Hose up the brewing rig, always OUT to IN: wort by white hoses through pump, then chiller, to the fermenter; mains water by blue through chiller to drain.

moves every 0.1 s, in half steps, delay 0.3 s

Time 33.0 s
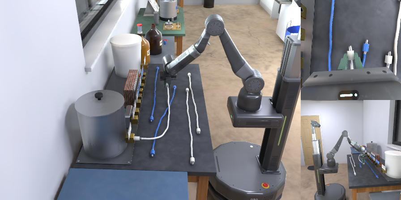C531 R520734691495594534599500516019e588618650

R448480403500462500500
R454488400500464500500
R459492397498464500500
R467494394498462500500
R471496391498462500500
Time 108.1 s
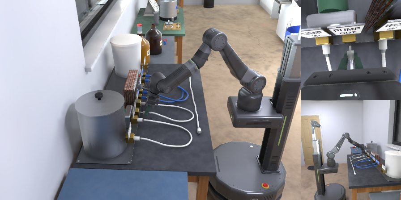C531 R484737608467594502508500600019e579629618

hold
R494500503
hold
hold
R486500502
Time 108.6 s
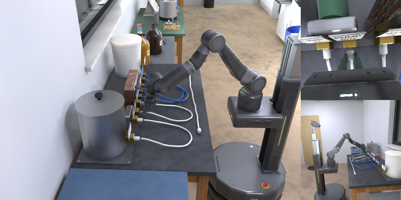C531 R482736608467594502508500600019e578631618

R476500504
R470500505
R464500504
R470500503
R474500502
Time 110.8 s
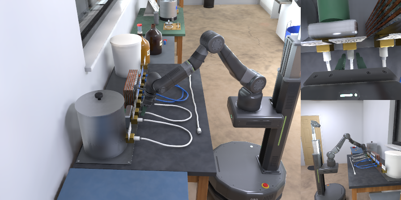C531 R480736608467594502508500600031e577632618

R541440528500516500500
R549458557500522500500
R557484582500528500500
R559498594500530500500
R559500594500528500500
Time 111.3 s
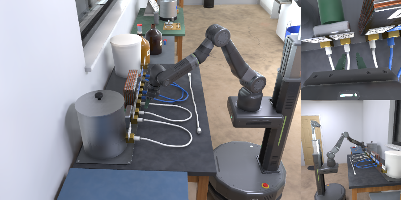C531 R488724615467594506518500598031e586622622

R559502594500528500500
R559502594502530500500
R559500594502530500500
R559500594500530500500
R559502594500530500500
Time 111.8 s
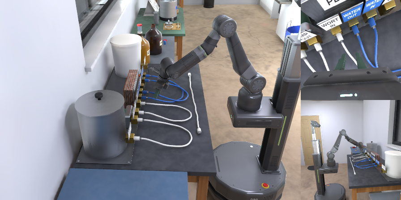C531 R504724640470594515545501589031e595614633

R559502592502530500500
R559502592502528500500
R559500592500528500500
R559500592500530500500
R559502592502530500500
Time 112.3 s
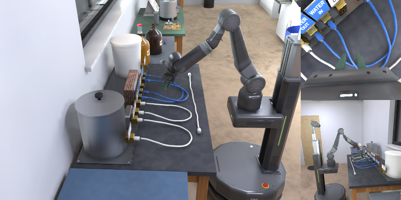C531 R520725666475594523568500573031e603609642

R561502592502530500500
R561500592502530500500
R559500592502528500500
R559502592500528500500
R559502592500530500500
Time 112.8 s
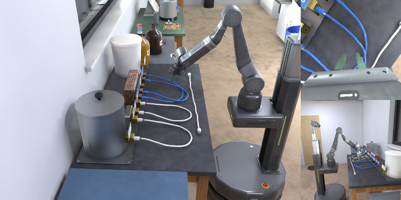C531 R536726692482594529586501551031e608607651

R561502592502530500500
R561502590502530500500
R559502590502528500500
R559506590502528498500
R556514588500530498500
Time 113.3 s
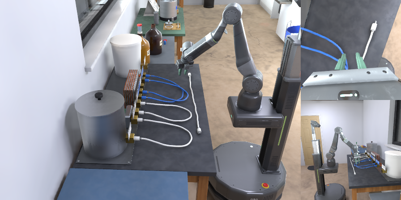C531 R552727717491594532597501526031e611607661

R547530580500528500500
R535544567502524500500
R521544545502518500500
R510538525502512500500
R504522512
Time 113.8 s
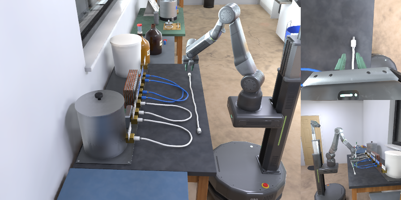C531 R565733740500594534600500500031e608612674

R502508502
R502500498
hold
hold
hold
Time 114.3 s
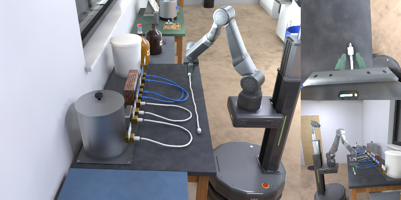C531 R567739744502594534600500495031e604615678

hold
R501498496
R501498494
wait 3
R501510506
R502524510
R502532512
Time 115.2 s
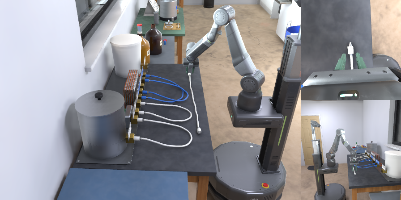C531 R567739744502594534600500495031e604615678

R502530512
R501522508
R501512504
hold
R502500500
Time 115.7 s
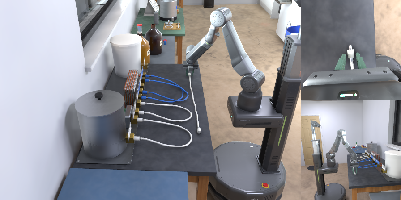C531 R567747747502594534600500495031e600619683

R502498498500500500469
hold
hold
hold
hold
hold
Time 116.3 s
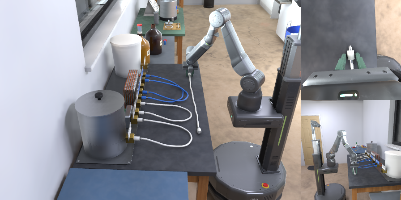C531 R567747747502594534600500495020e599619684

R502482498500498500500
R500466500500492500500
R496454501500484500500
R490448502500474500500
R479444505500468500500
R467448509500466500500
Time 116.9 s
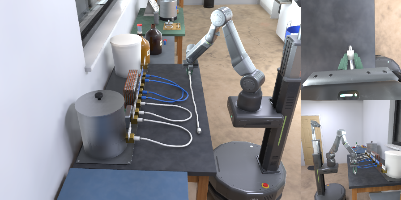C531 R566741747500594534600500501019e603616681

R454458515500464502500
R444470517500464500500
R440482520500464500500
R438492520500464502500
R438494520502464502500
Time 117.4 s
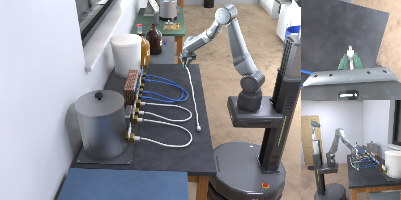C531 R556729751489594532594500533019e606614678

R438494520502464500500
R438494520500464500500
R438496520500464500500
R440496518500464502500
R440494518500464502500
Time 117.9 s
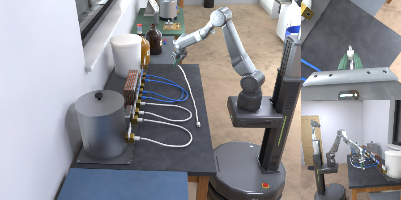C531 R538728757479594527578500563019e599619683

R440492520500464500500
R440494518500464500500
R440496518500464502500
R440498518500464502500
R442506517500464502500
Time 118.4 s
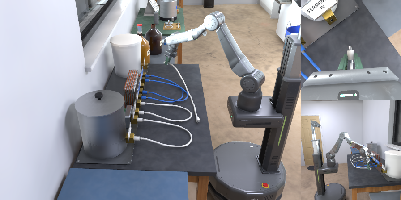C531 R521727762471594517552500586019e591628690

R443514513502464500500
R449524510502466500500
R456528505500470502500
R470528503500478502500
R480524501500486500500
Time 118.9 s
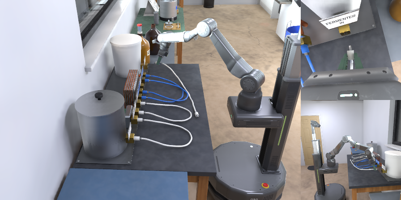C531 R505731766467594507520500598019e582641697

R490514500
R496504499500498502500
hold
R502498498500500500500
hold
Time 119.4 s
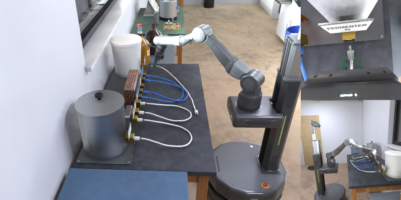C531 R499736767465594503508500600019e578648700

hold
R494498499
R486498500500498498500
R484498499
R484496501
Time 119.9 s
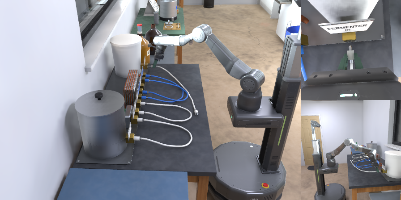C531 R498736767465594503508500600019e577649701

R486496500
R488498498
R489498498
hold
hold
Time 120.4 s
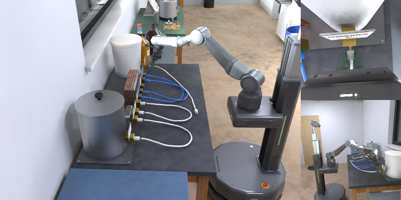C531 R494736767467594502507500600019e575653701

R484500499502500502500
R472500500
R466500501
R464500500
R464500502
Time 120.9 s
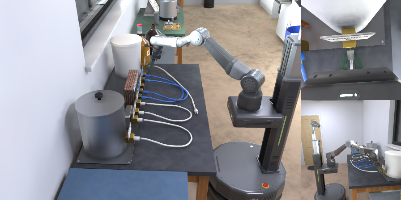C531 R493736768468595502507500600019e573656701

R468500501
R486500500
R496500499
R504500497
R506498497
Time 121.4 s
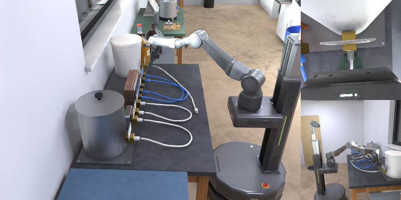C531 R492736768469595502507500600019e572658702

R505498495
hold
R505498495
hold
R505498495498500500512
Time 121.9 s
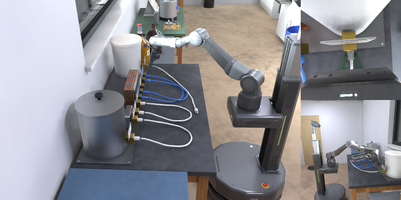C531 R492736768467594503508499600019e573655701

hold
hold
R508498497
hold
hold
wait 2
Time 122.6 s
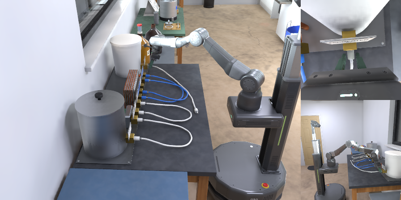C531 R493736768467594503508500600031e574654701

hold
R508478497
R517458493500498500500
R529440481502490500500
R538438462502480500500
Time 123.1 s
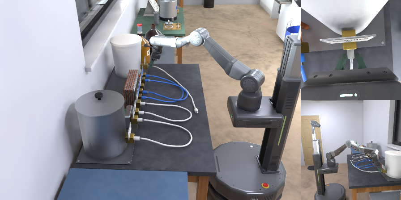C531 R493735767467594502508500600031e574654701

R546458432500472500500
R548484407498468500500
R548498395500466500500
R548500393500466500500
R548500395500466500500
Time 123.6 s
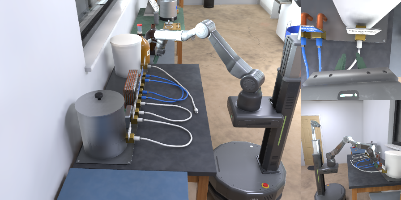C531 R503724754467594496488500599031e583636693

R548502395500466500500
R551502397500466498500
R550500395498464498500
R549500397498464500500
R549500397500466500500
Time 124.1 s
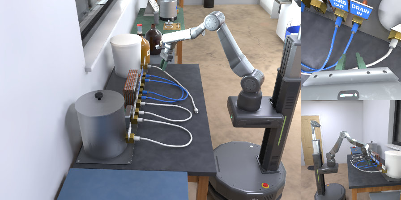C531 R517725725469594486457499590031e593621679

R551500397500466500500
R550502395500466500500
R550502395498466498500
R549500397498466498500
R549500399500466500500
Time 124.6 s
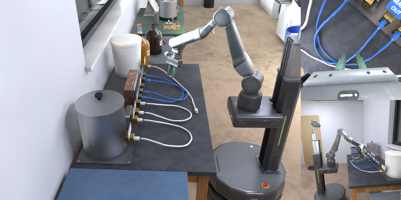C531 R530726697475594477430499571031e603612667

R551502397500466500500
R551502397500466500500
R551502399498466500500
R551502399498466500500
R551502399500466498500
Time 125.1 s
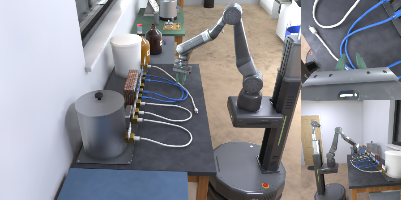C531 R544726669484594470411499545031e612606655

R551506399500464498500
R547514401498466500500
R541528413498468500500
R533542426500470500500
R518546449500478500500
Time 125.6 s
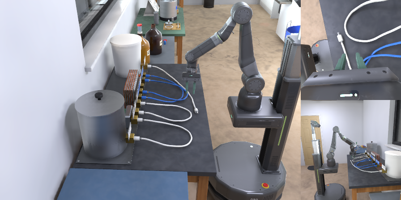C531 R557728641495594467401500513031e620603645

R509540470498488500500
R504524487498494498500
R501510496
hold
hold
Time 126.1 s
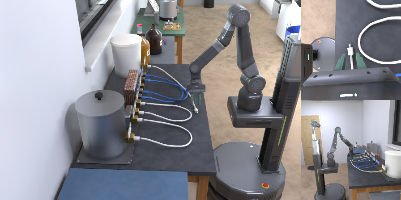C531 R562739628502594466400500495031e612605640

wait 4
R502500502
hold
hold
hold
R502512498
R503524495
R503530493
R503530491
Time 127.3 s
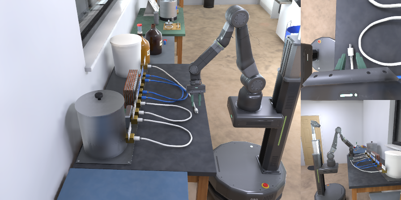C531 R562739628502594466400500495031e610606640

R503524493500498502500
R501514496
R500504498500500500500
R500500500
hold
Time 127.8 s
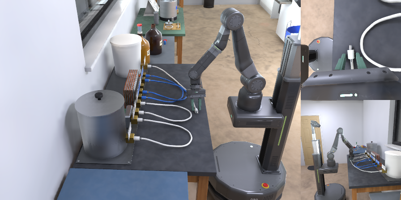C531 R563747627502594466400500494031e604609638

R502500500500500500469
hold
hold
hold
hold
hold
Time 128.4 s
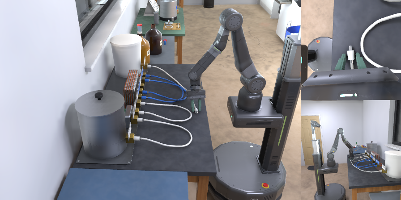C531 R563747626502594466400500494020e604609638

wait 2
R510482500500504500500
R518462499500508500500
R528442498500516502500
R534428497500526500500
R534414499500534500500
R525412504500536500500
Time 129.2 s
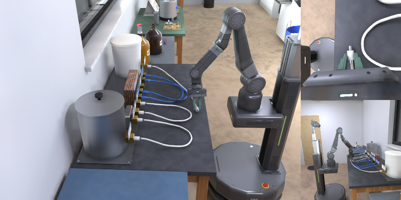C531 R565742626500594466400500499019e614605639

R489424520500536500500
R451444534498536498500
R421472541498538498500
R410492543500538500500
R406500543502536500500
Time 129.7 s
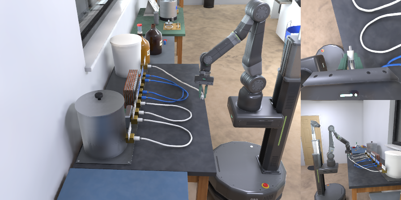C531 R568720629489594468405499531019e639599643

R406502545500536502500
R408502545500538502500
R408502545500538502500
R408502545500536502500
R410502545500536500500
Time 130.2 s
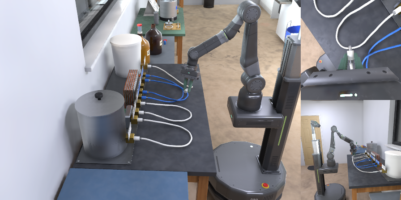C531 R543719641479594473422501562019e622602644

R410500547502538500500
R413500550502538502500
R418502557500536502500
R425502564500536502500
R439502576500538502500
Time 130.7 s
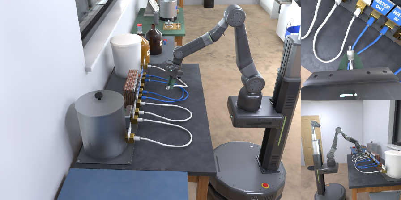C531 R517719653471594482448500586019e605608646

R457506586500538502500
R470522590500536500500
R474538581502536500500
R475552557502534500500
R474556530500528502500
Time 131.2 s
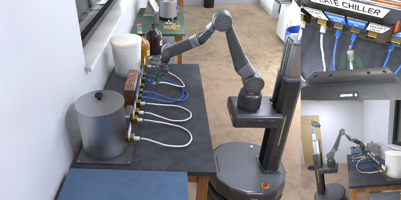C531 R500721674466594493481501598019e592616653

R481548511500518502500
R488534504500510502500
R494518499
hold
hold
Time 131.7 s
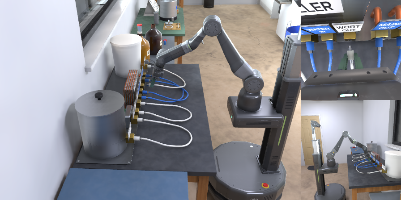C531 R493735685465594502506500600019e582623656

R502498500
hold
hold
R492498499502502498500
R484498501502504498500
R482498501
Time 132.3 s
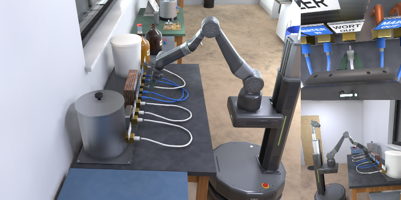C531 R493736685465594502507500600019e581624656

R486498500
R486498500
R488498500
hold
R494498501
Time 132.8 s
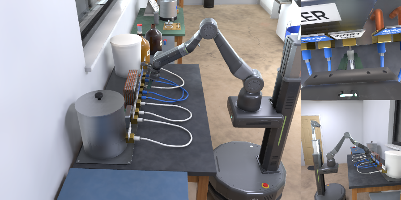C531 R488736685466594503509500600019e578627656

hold
hold
R486498500
R476498502
R470498503
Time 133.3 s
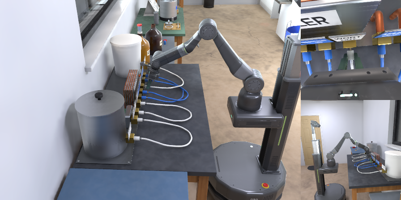C531 R487736685467594503509500600019e577627656

R464500504
R470500503
R474500502
R484500502
R496500501
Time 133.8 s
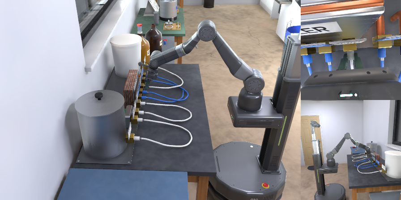C531 R485736685469595503509500600019e575630656

R500500500
R504498499
R504498499
hold
hold
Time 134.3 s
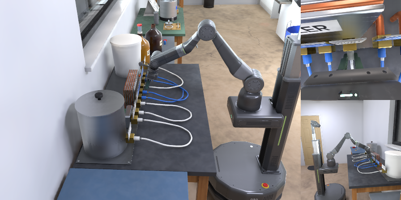C531 R485736685467594503509500600019e576628656

R504498499500500500512
hold
hold
hold
hold
hold
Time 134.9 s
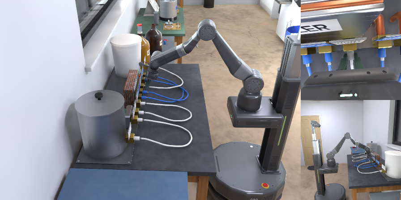C531 R486736685467594503509500600031e576628656

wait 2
R508480499
R518458497
R530434495
R540420496500500500540
R556414495500500500540
